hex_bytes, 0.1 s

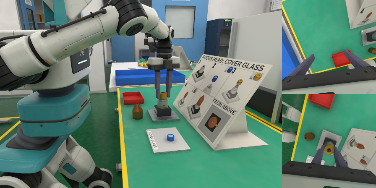R 95 237 759, 0 100 0, 94 0 35, 39. L 62 153 1076, 0 100 0, 0 0 -100, 128. Base. Camera 1139, 0 29 96, 100 1 0

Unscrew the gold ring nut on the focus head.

8008008008007FE582CE2800800800800800800000800800800
